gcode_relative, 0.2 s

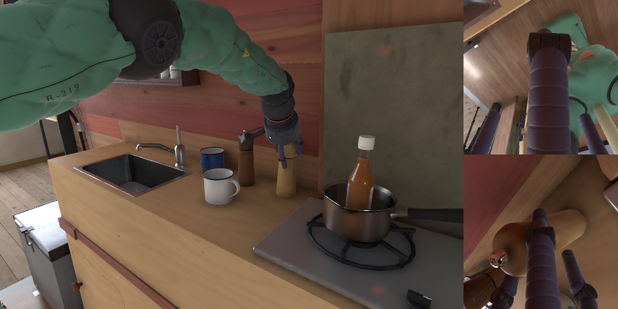R 791 -193 1105, 58 16 -80, -16 -94 -30, 54. L 412 76 1351, 0 0 -100, 0 -100 0, 102. Camera 138 -531 1346, 74 60 -31, 63 -78 -2

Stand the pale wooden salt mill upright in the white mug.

T1 G91 G1 X0.0 Y-0.2 Z17.9 A0.0 B0.0 C0.0 S44.5
